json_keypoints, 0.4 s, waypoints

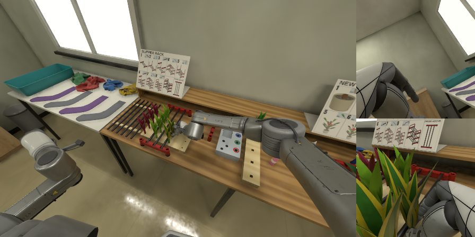R 670 172 62, -3 56 -83, 100 5 0, 0, tips 16 37 134, 17 60 135, 7 47 78, -11 44 70. L 353 638 261, 34 64 -68, -15 -68 -72, 14, tips 15 -29 134, 17 -72 135, 7 -47 80, -11 -44 71. Base. Camera 135 21 713, 71 16 -69, 22 -98 0
{"right": {"points": [673.6, 104.4, 161.5, 659.7, 171.5, 62.4, 679.8, 172.6, 62.4], "thumb": [16.3, 37.2, 134.2], "index": [17.4, 60.1, 135.3], "middle": [6.8, 47.0, 78.5], "ring": [-10.8, 43.7, 69.6]}, "left": {"points": [312.1, 560.5, 342.6, 350.5, 626.1, 248.2, 355.7, 649.5, 272.9], "thumb": [15.0, -28.8, 133.8], "index": [16.7, -72.2, 135.2], "middle": [6.7, -46.5, 80.1], "ring": [-10.6, -43.7, 70.9]}, "base": [0.0, 0.0, 0.000]}

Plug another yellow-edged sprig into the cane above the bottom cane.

{"right": {"points": [673.0, 104.0, 170.3, 659.2, 171.1, 71.3, 679.2, 172.2, 71.2], "thumb": [17.3, 49.2, 130.2], "index": [19.0, 49.5, 131.8], "middle": [6.8, 47.0, 74.1], "ring": [-10.8, 43.7, 65.7]}, "left": {"points": [312.0, 560.4, 342.6, 350.5, 626.3, 248.3, 355.7, 649.5, 272.8], "thumb": [15.2, -28.7, 133.8], "index": [17.0, -72.0, 135.3], "middle": [6.6, -46.7, 80.3], "ring": [-10.6, -43.0, 70.5]}, "base": [-0.1, -0.1, 0.000]}
